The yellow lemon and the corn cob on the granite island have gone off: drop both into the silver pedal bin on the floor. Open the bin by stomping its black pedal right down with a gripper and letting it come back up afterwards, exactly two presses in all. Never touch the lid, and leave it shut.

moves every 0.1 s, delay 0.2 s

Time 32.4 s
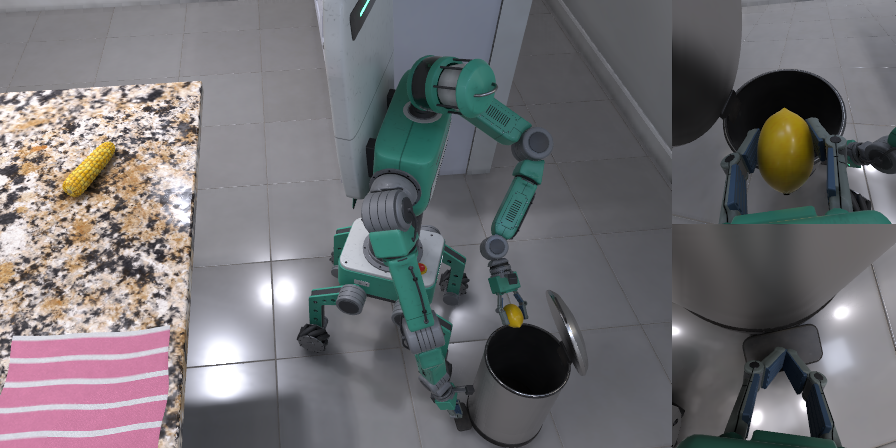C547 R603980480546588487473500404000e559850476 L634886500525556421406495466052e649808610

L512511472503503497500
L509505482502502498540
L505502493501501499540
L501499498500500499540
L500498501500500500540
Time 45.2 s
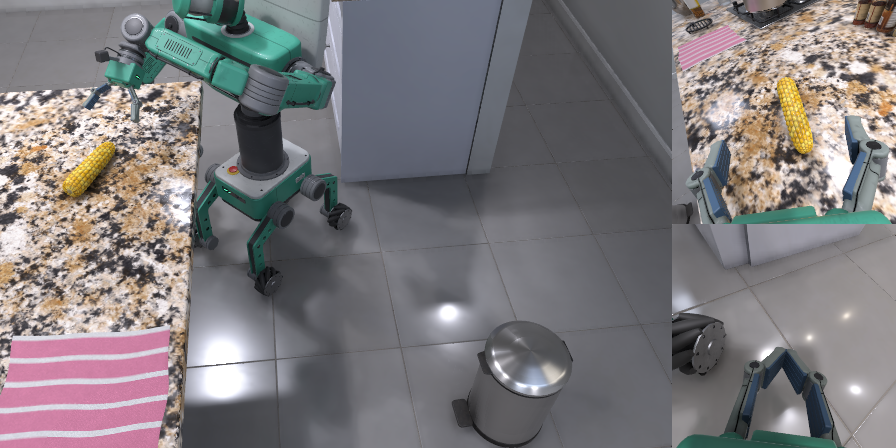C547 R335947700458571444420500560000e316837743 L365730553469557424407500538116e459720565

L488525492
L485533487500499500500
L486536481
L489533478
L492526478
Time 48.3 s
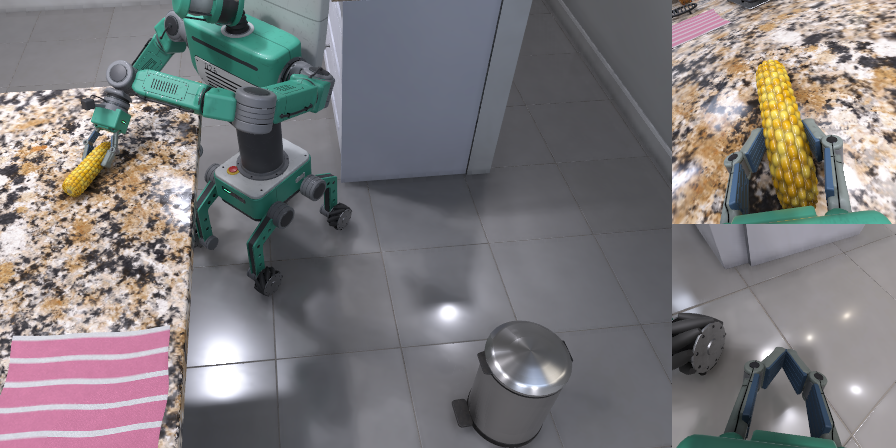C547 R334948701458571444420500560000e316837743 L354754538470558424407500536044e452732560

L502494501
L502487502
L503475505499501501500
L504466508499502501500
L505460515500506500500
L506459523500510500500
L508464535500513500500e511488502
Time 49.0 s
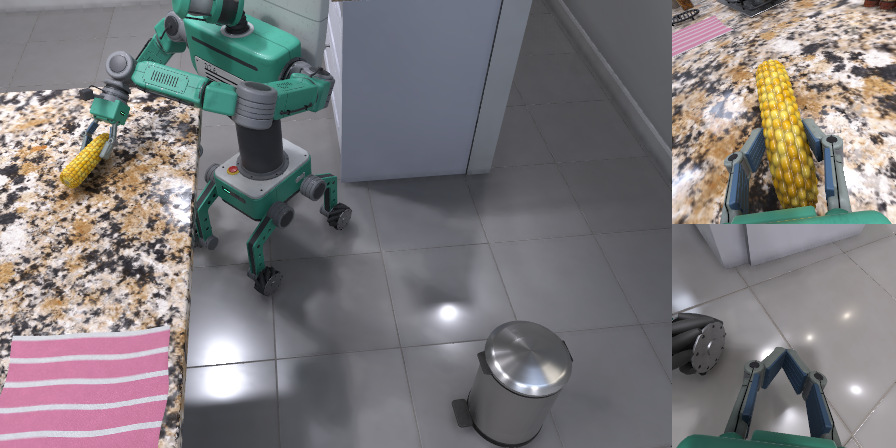C547 R334948701458571444420500560000e316837743 L355744541469557424408500538044e454726563

L509471544500515500500
L510479550500515500500
L511484552500514500500
L511486552500513500500
L510487547501511500500
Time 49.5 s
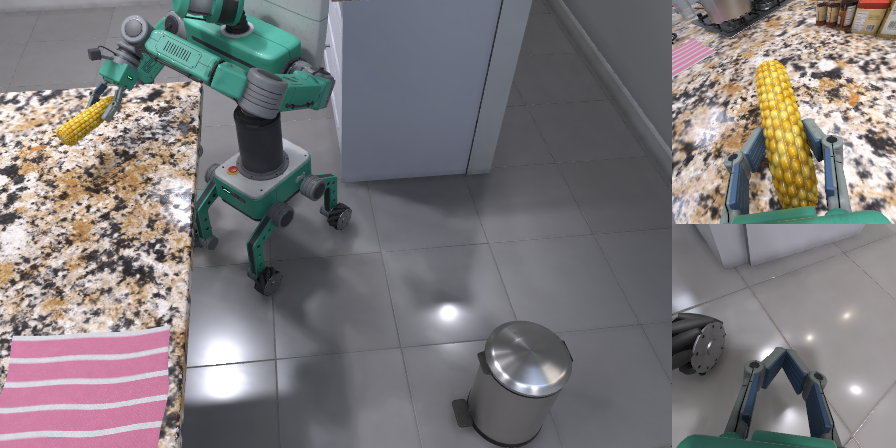C547 R334948701458571444420500560000e316837743 L359728564450558436421501562044e460720564

L508489536501509500500
L505492524501506500500
L503495512500503500500
hold
hold
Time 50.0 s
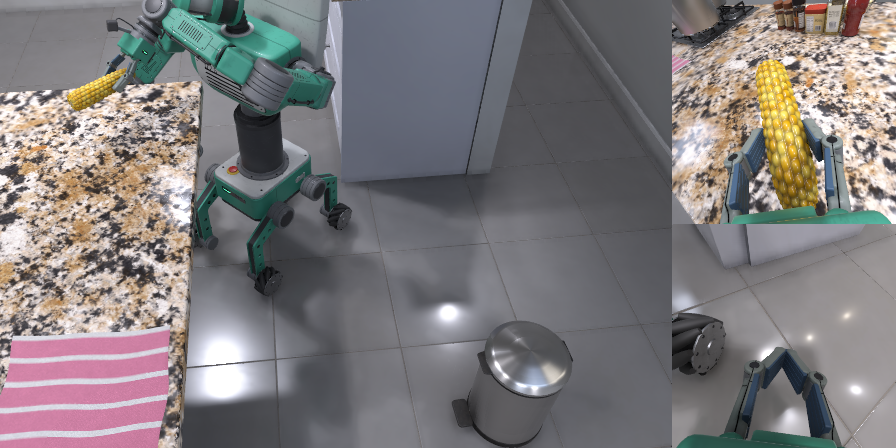C547 R334948701458571444420500560000e316837743 L362724580442559444430500572044e461716566

hold
hold
B500501500
B499506505
B498514513
B496525523
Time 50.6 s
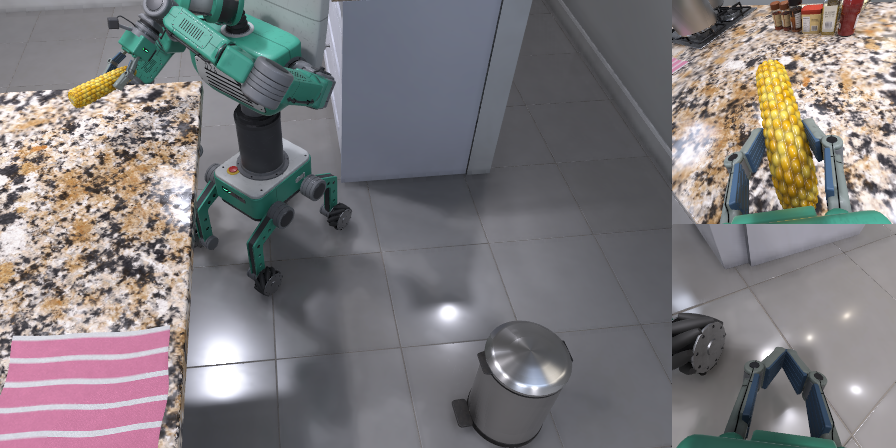C547 R335948700458571444420500560000e316836742 L362724581442559444431500572044e463716566

B494535532
B492544541
L505498498 B491551549
B489557556
B488563561
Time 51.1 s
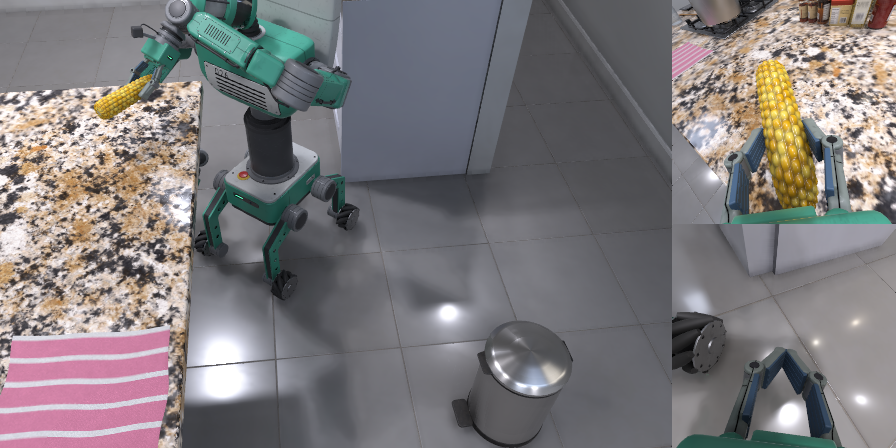C547 R348948682464571439414500551000e327836719 L388724566448559438423500564044e495716561

B486567565
B486569568
B485570569
B486569568
B486568566
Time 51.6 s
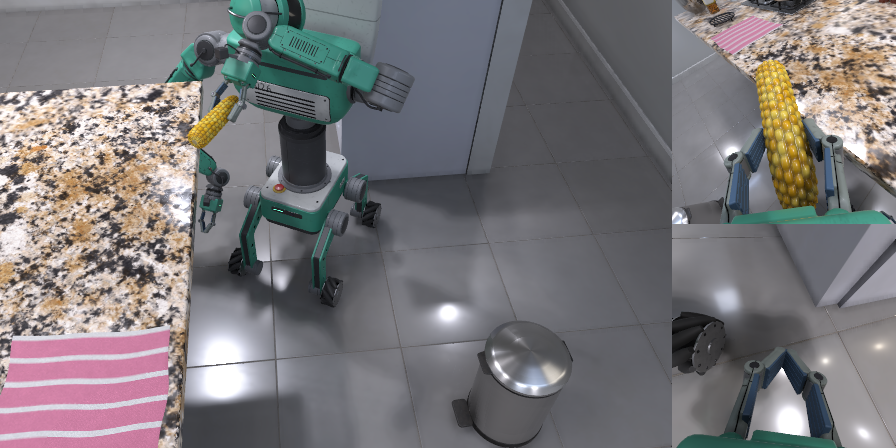C547 R387947645480571432404500528000e354836678 L455724542465559427410500543044e554716564

B487564563
B488560558
B490553552
R500499500 B491545544
B493536536
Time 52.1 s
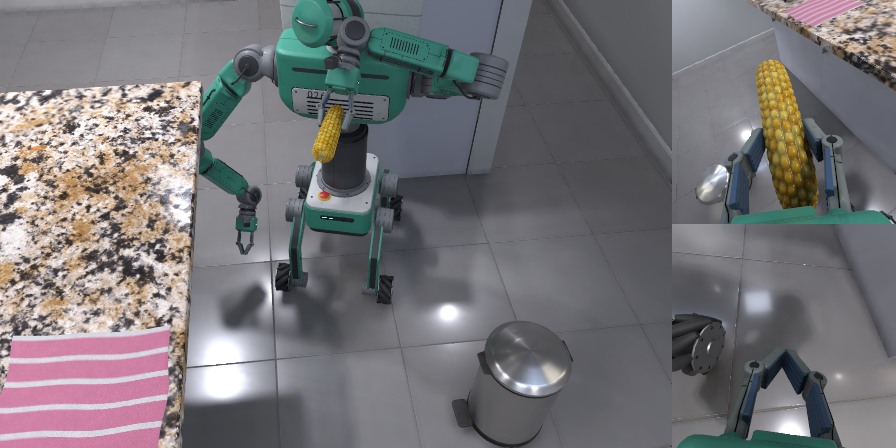C547 R423947623494571430400500508000e387837647 L511724536481558421403500524044e606716579

B495527527
B498518517
B499508508
B502501505
B505497510
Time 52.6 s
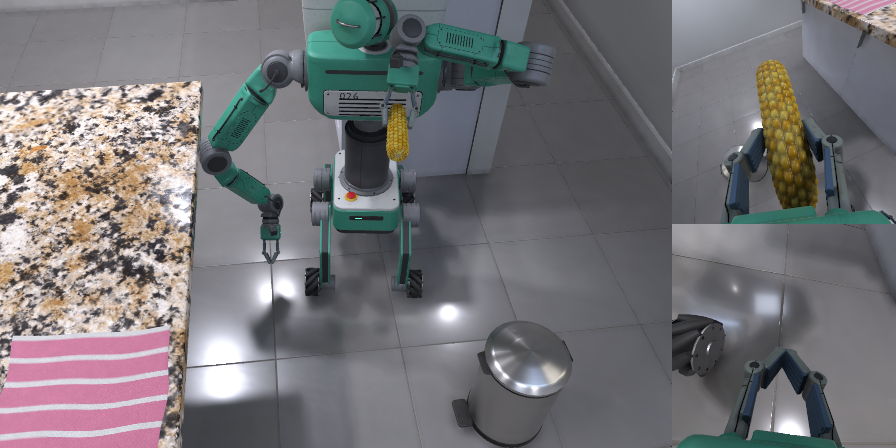C547 R443947615501571430400500498000e402837637 L540724538489558420401500514044e625716588

B509496519
B513495528
B517495535
B521493543
B524492550
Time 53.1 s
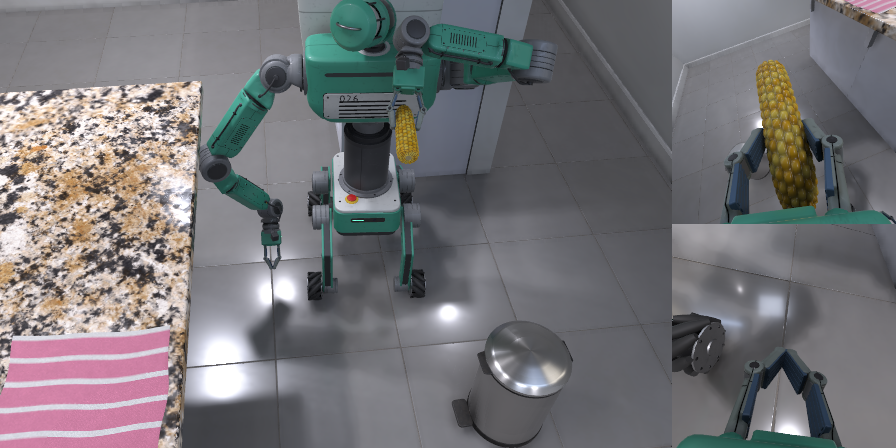C547 R445948606506571430400500492000e402837622 L545724535494558419400500507044e629716591

B527490557
B530490563
B533489569
B536489574
B537488578
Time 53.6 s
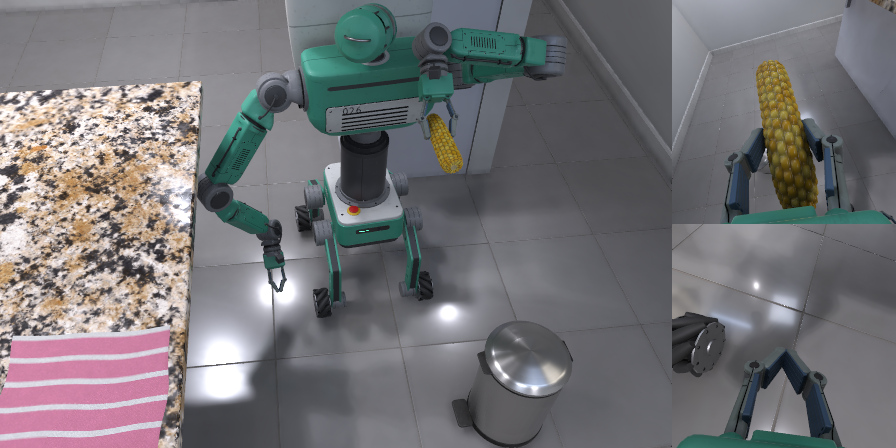C547 R454948576520571432404500472000e410837582 L566724526510558420401500488044e639716599

B539487581
B540487584
B542487586
B542487587
B542487588
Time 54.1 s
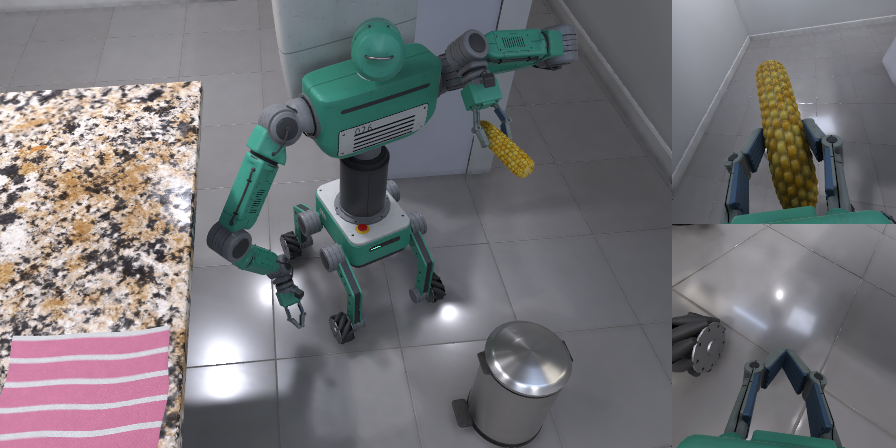C547 R478948538538571441416500446000e434836530 L599724522533558426408500460044e648716612

B541488588
B541488586
B540488584
B539488581
B537488577
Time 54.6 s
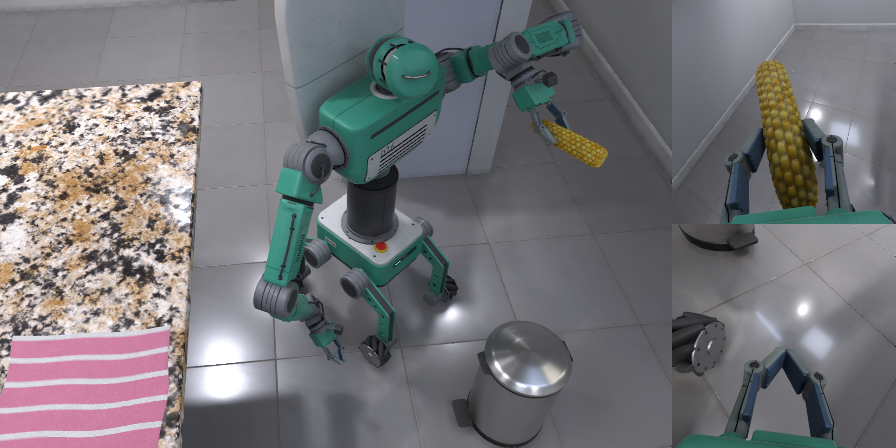C547 R518948503556571457439500421000e475836485 L639724530556559441427500431044e654716630

B535488573
B532489568
B530490563
B526491556
B523492549
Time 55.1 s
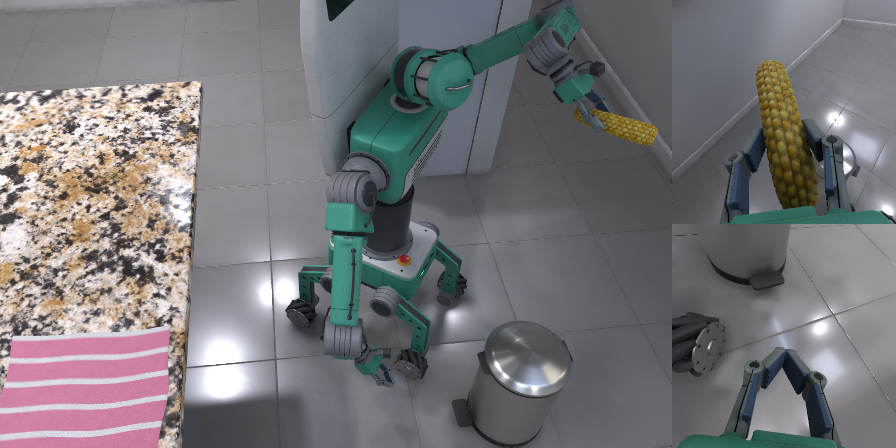C547 R552948489564571472459500409000e518836459 L663724542568559456446500416044e654716644

B520493542
B517494535
B512496527
B508497518
B504498509
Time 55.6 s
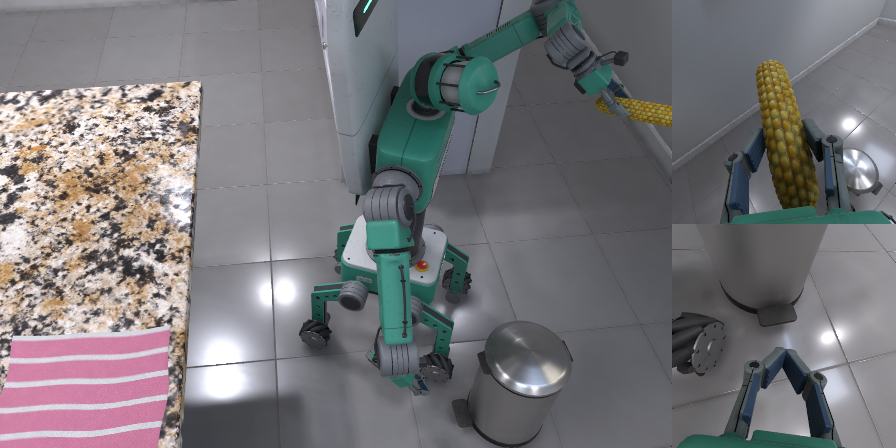C547 R576948483568571482474500403000e545836449 L677724554574559467460500409044e652716652

hold
hold
hold
hold
L495502497500503500500
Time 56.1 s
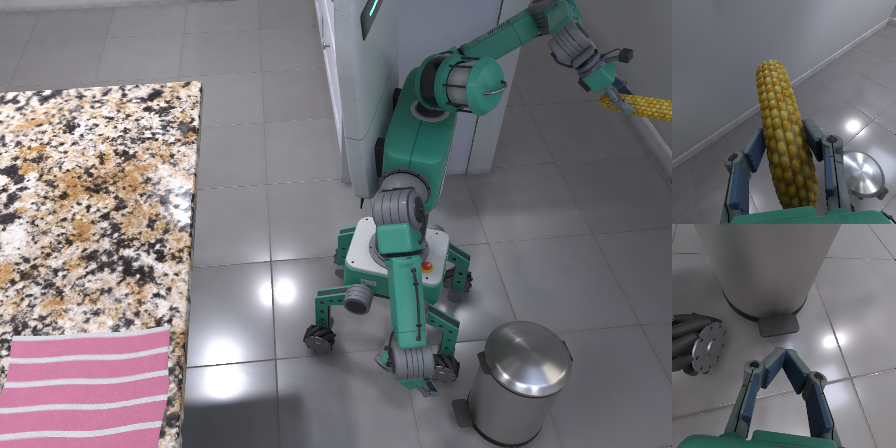C547 R580948483568571484477500403000e548836449 L679724556575558469462500408044e652716653

L490507492500506500500
L484516484500511500500
L478522477500515500500
L474529472501517500500
L471532471501518500500
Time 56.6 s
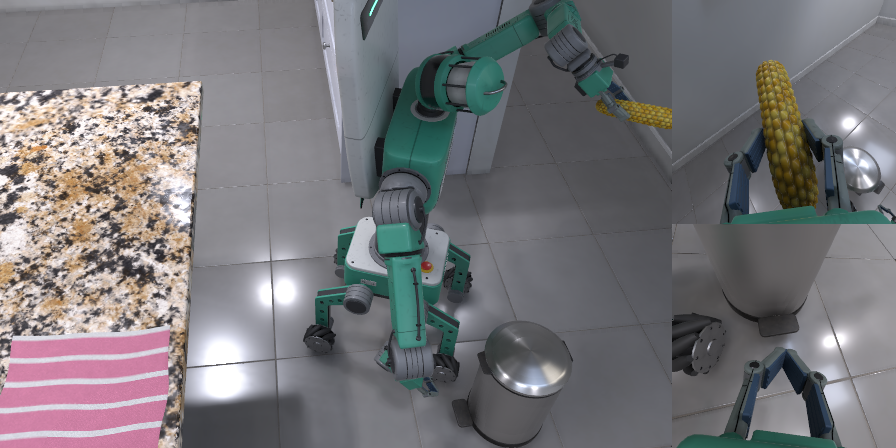C547 R580948483568571484477500403000e548836449 L674729551571559461452501412044e654719652

L470535471500519500500
L471537472500519500500
L471539473500518500500e512525484
R501499500 L472539474500516500500e511525482
R504501499500500501500 L472540475500515499500e510525481
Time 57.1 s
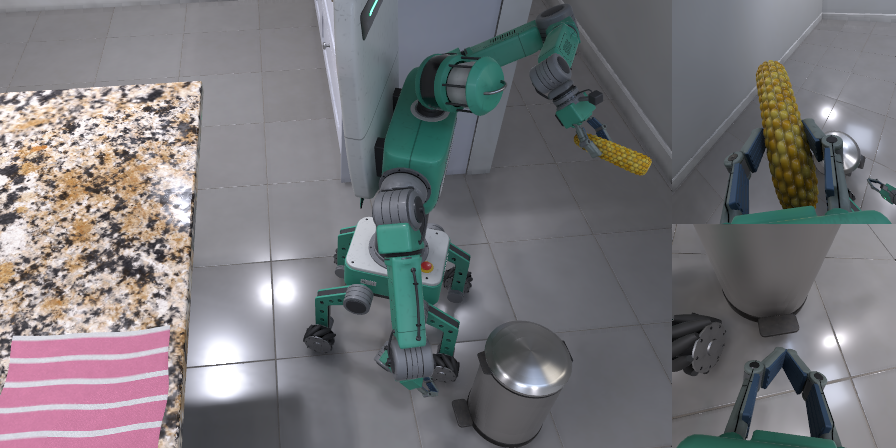C547 R580948483568571484477500403000e548837449 L658750534553560440424502435044e659728645

R510505498501501503500 L473541476500515499500
R521513496502501507500 L474543477501514500500
R530519495502501510500 L475543479500513500500
R536524494502502511500 L476545480500512500500
R536527494503502511500 L477546481500511500500
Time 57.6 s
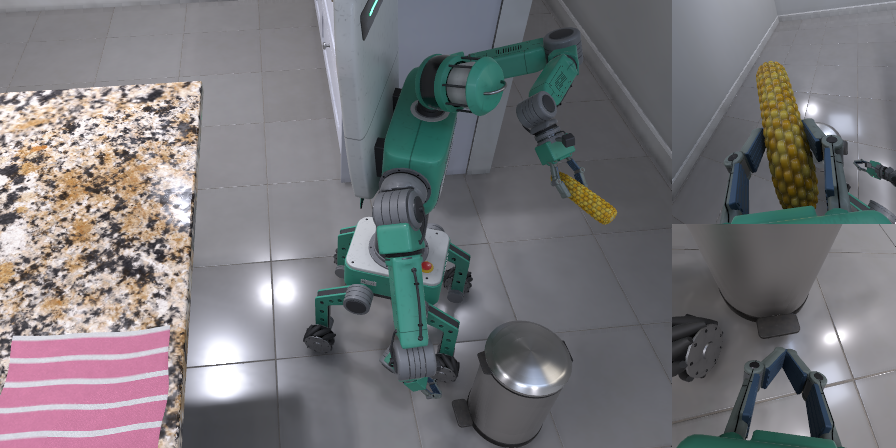C547 R587953481562577485476500403000e553837450 L645772521537560429410503456044e663741635

R531528496502501508500 L478546482500510500500e504533480
R524528498501501506500 L479547482500509500500e502536478
R513526501 L481548483500508500500
R508523501 L482548484499507500500
R502520501 L484549485499506500500
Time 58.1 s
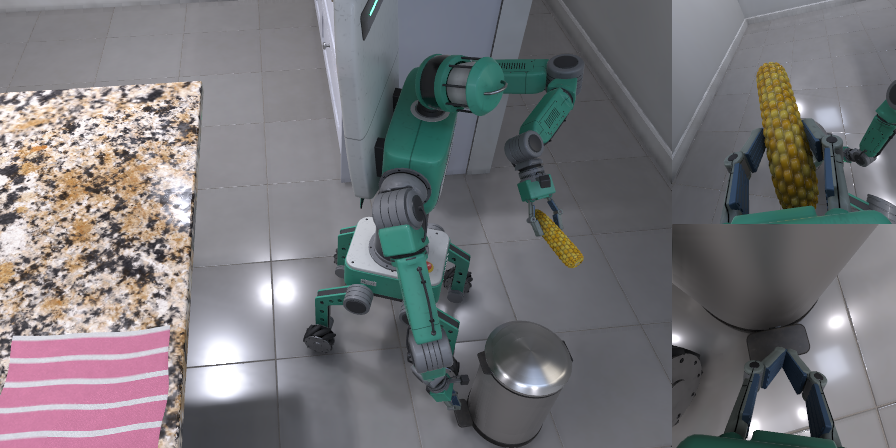C547 R601967479551585486474500404000e562843461 L635795511525561424404503471044e665758624

R501518500500500500500 L485550486500506500500
R500517500 L488548487500504500500
R500519500 L490545488500503500500
R500516501 L493534491
R499511500e493511520 L496521494499501500500
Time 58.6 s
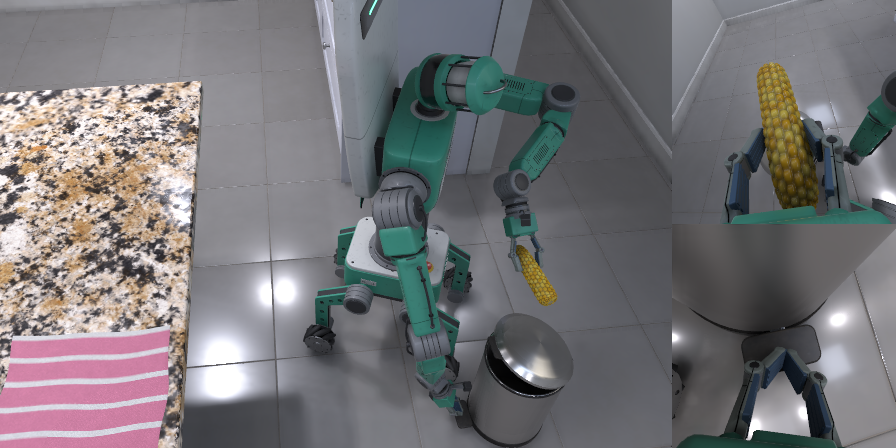C547 R602977480551585486473500404000e561849472 L627823503517560422402503481044e662776615

R499506500e493507512 L498509498
L499502500
hold
hold
hold
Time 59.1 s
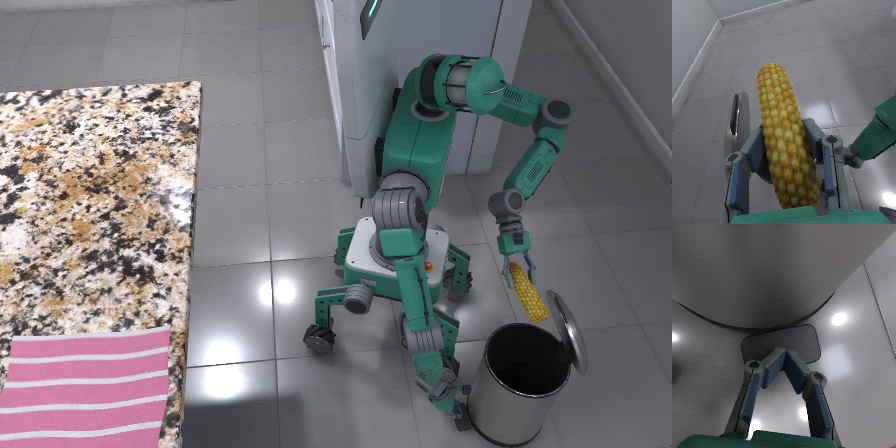C547 R603980480551585486473500404000e560851476 L626830501516560422402503482044e661781614

hold
L500497500
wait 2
L500498501
hold
L500499501
L497506499
L495516497
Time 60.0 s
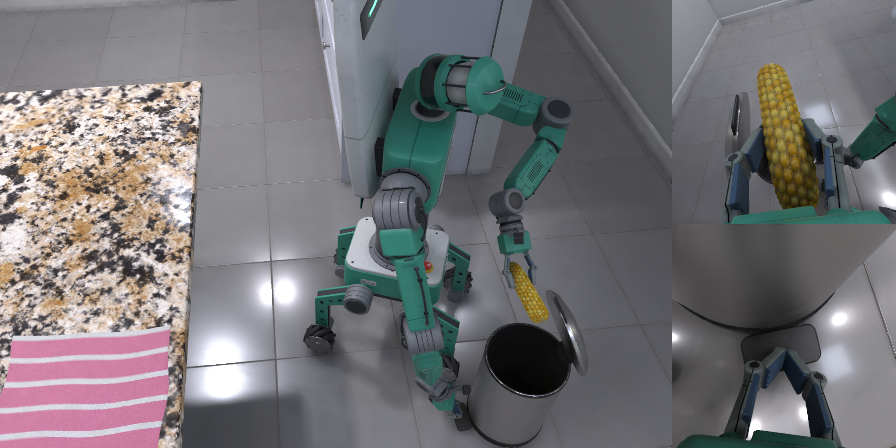C547 R603980480551585486473500404000e560851476 L626829501516560422402503482044e661780614

L493531495499500500500
L494544495
L498553496499498500500
L505556498499496500500
L511557498499495500500
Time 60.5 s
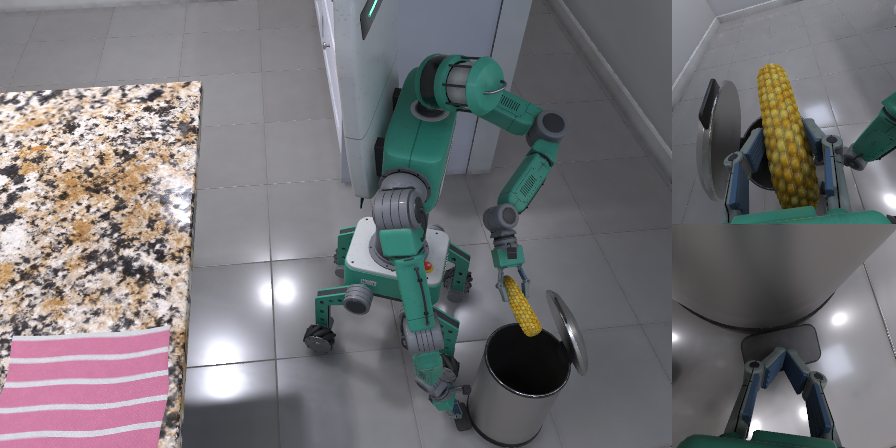C547 R603980480551585486473500404000e560851476 L624850498517559421402502480044e657794611

L515557498499494500500
L518555496499492501500
L521552493499490501500
L522547489499489500500
L521540488499488500500
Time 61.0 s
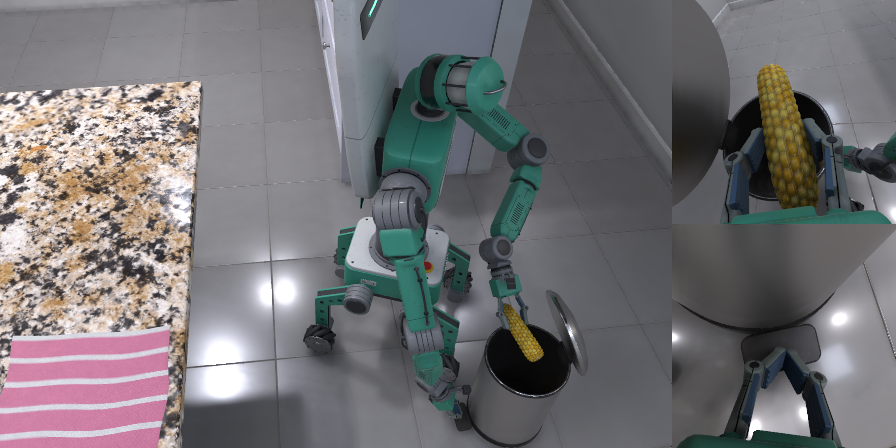C547 R603980480551585486473500404000e560851476 L633880495527559424406501467044e647815611

L516527489499490500500
L511516492499493500540
L506506496500497500540
L502500499500499500540
L501498501500500500538
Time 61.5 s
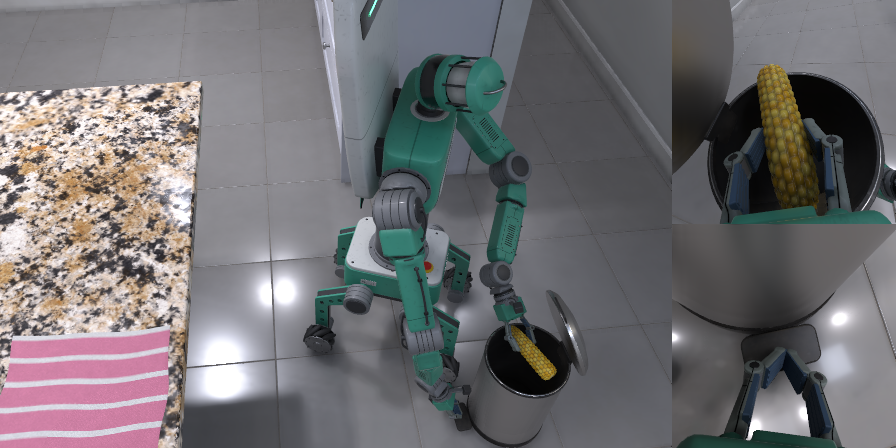C547 R603980480551585486473500404000e560851476 L639891491536558427410500456062e636824606

L500499501
hold
hold
hold
hold
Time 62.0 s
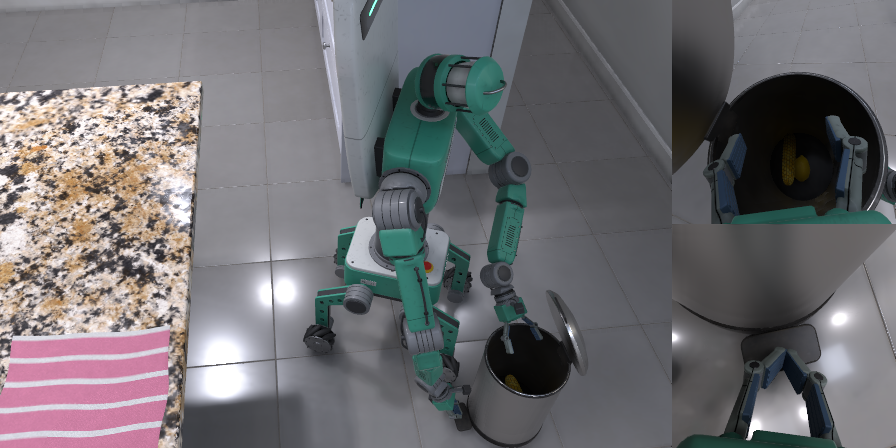C547 R603980480551585486473500404000e560851476 L640891491536558427410500456089e637824606

hold
L495491501
L490482503
L482469507499502500500
L476460510499503500500
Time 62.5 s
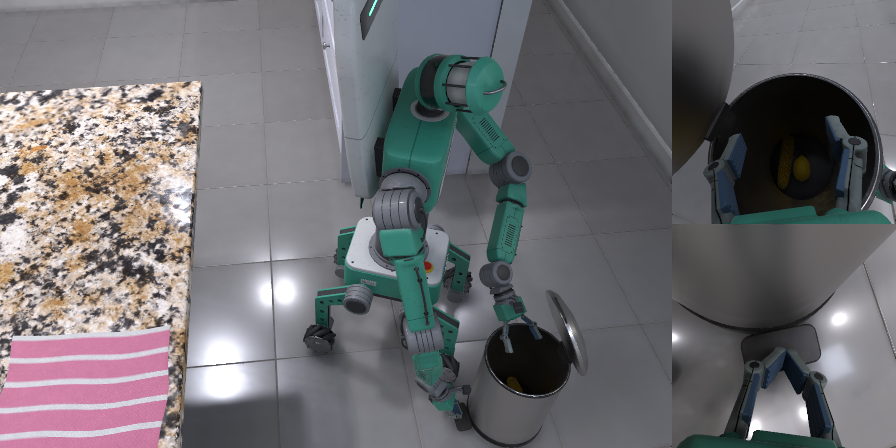C547 R603980480551585486473500404000e560851476 L637888491536558427410500456089e638823606

L471453513499504500500
L469451516499504500504
L470450519499504500500
L472449520500505500514
R499498500 L478447519500506500500
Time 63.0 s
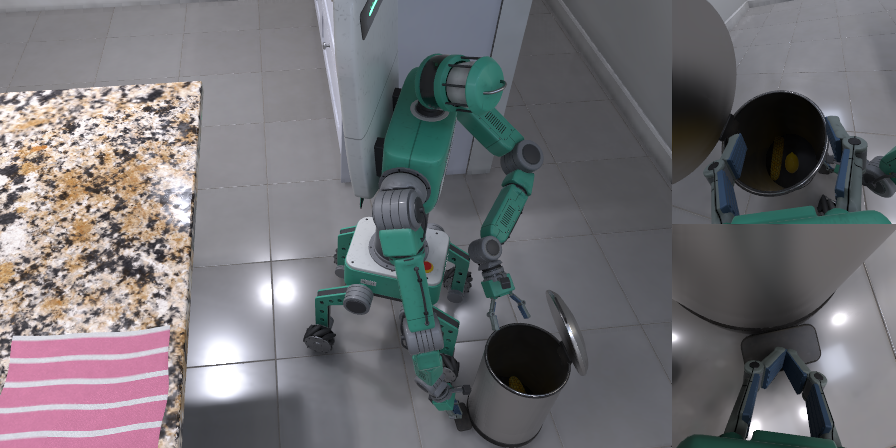C547 R603980480551585486473500404000e560851476 L623865499531557424408499462091e647815612

R499494500 L484445517500507500509
R499487500 L495443513500507500500
R499480500 L504443508500507500503
R499474500 L514445502500506500500
R497471500 L519450498500506500500
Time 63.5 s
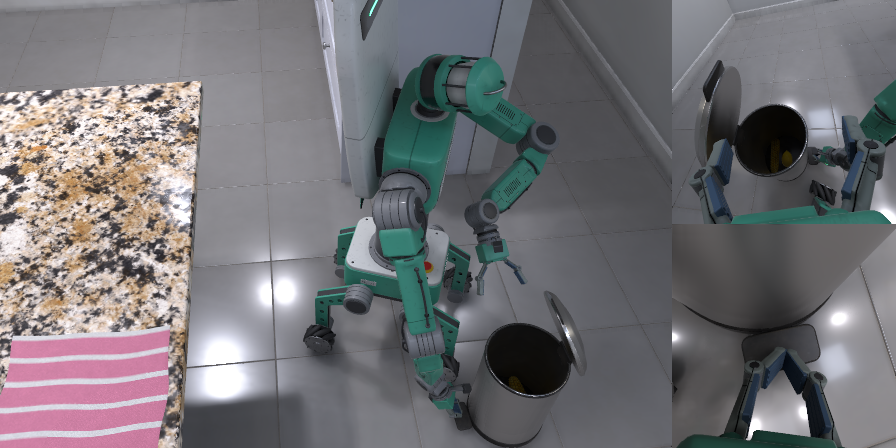C547 R602974480551585486473500404000e560848469 L618835507521557421403500474116e657799616

R491468500500500499500 L517462496500505500500
R484466500499499497540 L513474496
R475465502498499493540 L507487498
R467466505498498490540
R462469507498498489540 L500498501
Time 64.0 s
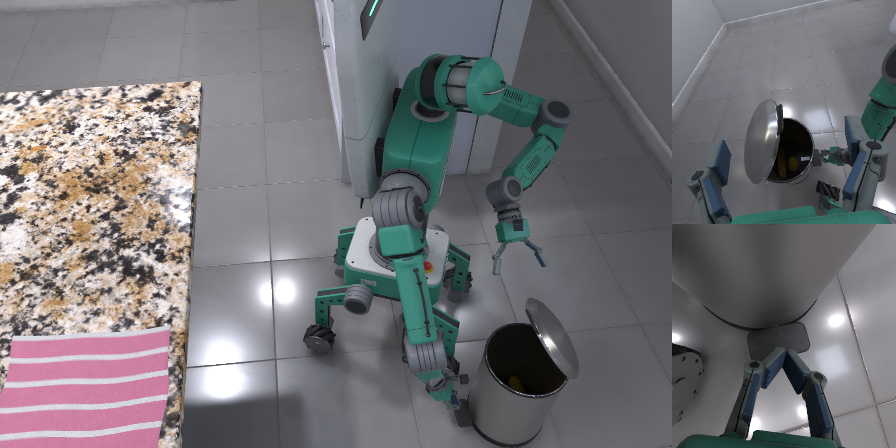C547 R596960480554583485474500403000e556839453 L625821505517558420402500479116e663784619

R464472507497498488540
R472478506497499490540
R480485504498499493540 L499499501
R490491502499499496540
R496496501500500498525
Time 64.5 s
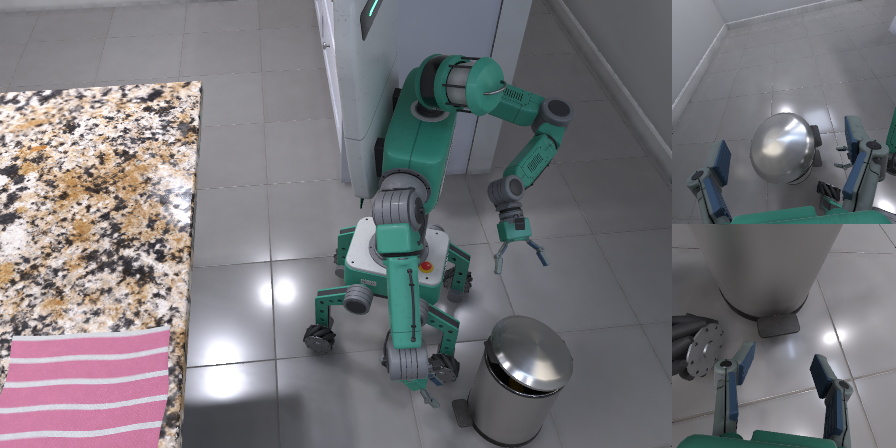C547 R580948483568572484477500403104e544836448 L625821505517557420402500479116e663784619

R500498500500500499500
hold
hold
hold
hold
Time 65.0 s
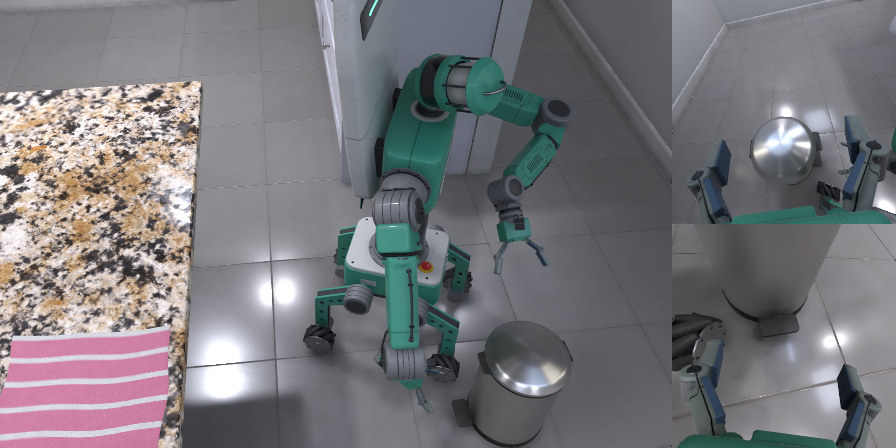C547 R579948483568571484477500403116e543836448 L625821505517557420402500479116e663784619

hold
hold
hold
hold
hold
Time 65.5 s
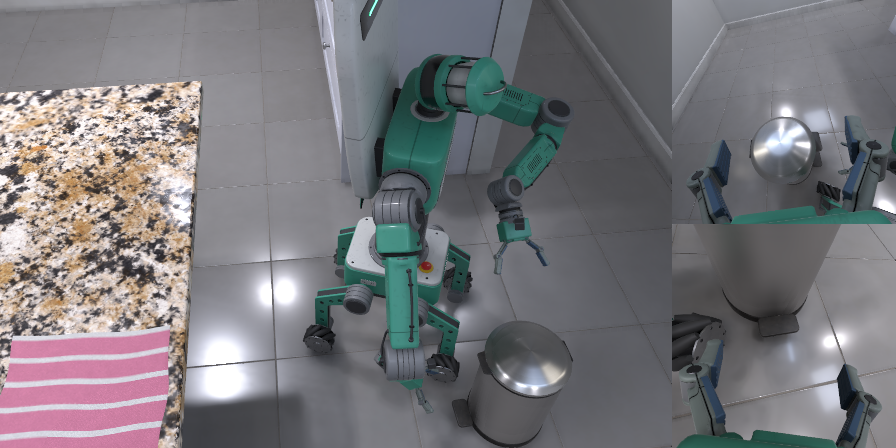C547 R579948483569571484477500403116e543836448 L625821505517557420402500479116e663784619

hold
hold
hold
hold
hold
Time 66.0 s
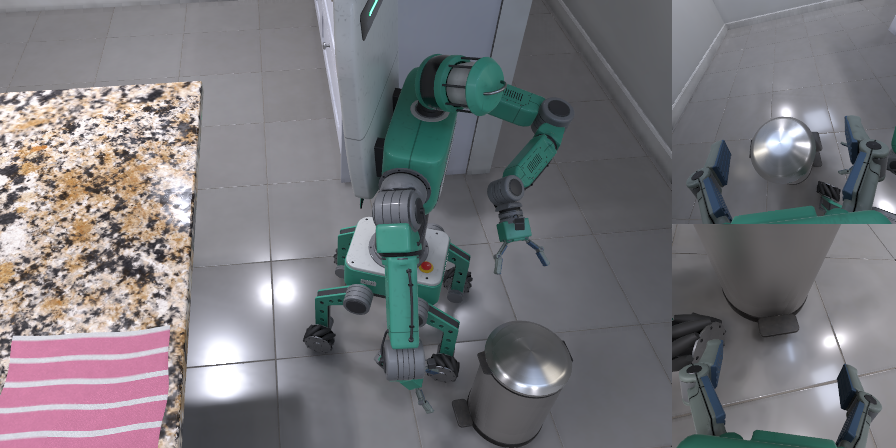C547 R579948483568571484477500403116e543836448 L625821505517557420402500479116e663784619

hold
hold
hold
hold
hold
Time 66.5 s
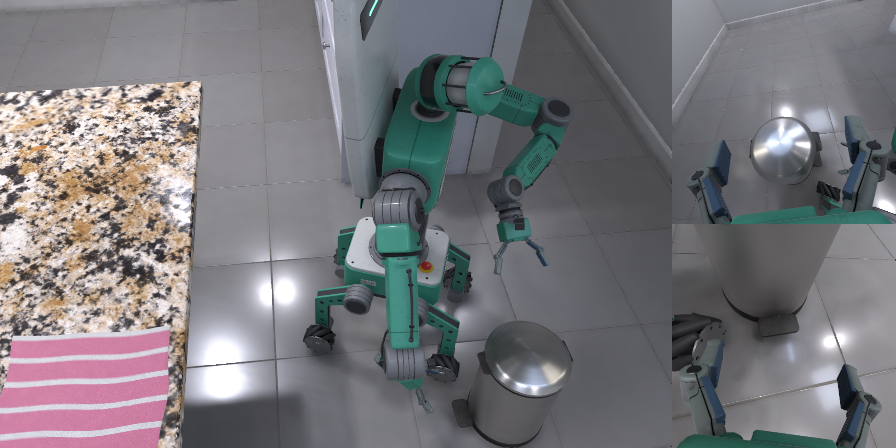C547 R579948483568571484477500403116e543836448 L625821505517557420402500479116e663784619

done
